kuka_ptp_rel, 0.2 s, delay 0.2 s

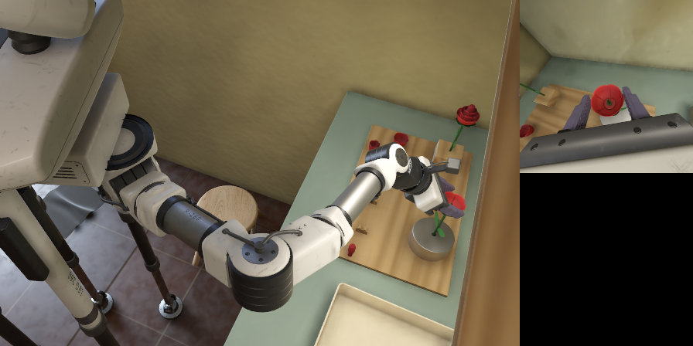R joints 45 104 -98 104 -128 52 73, 910 71 196, 78 8 -62, 10 -99 -1, 57. Torso joints 612. Base. Camera 527 -522 998, -4 62 -78, 100 7 0

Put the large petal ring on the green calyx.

GRIP(72.7)
